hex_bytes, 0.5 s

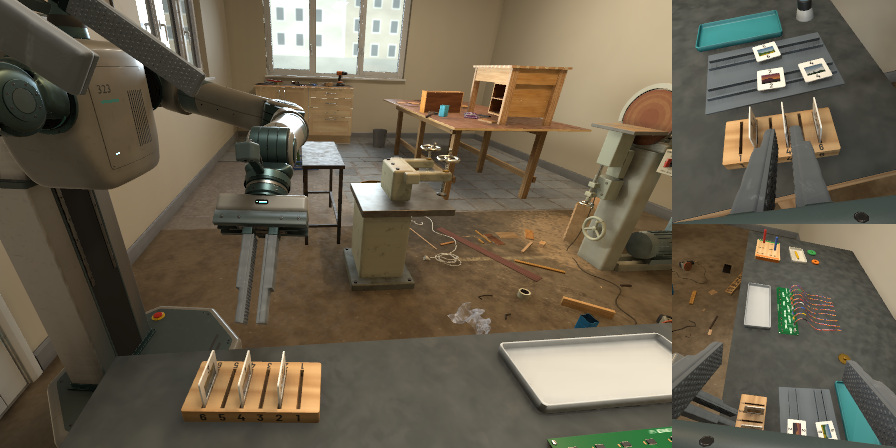R -139 8 255, 84 54 -7, -3 -9 -100, 128. L -99 291 317, 0 65 -76, -100 0 -1, 14. Camera 1180, 1 44 90, 100 -3 0

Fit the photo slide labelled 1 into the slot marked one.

8008008008008008000007B88019CB800800800E38
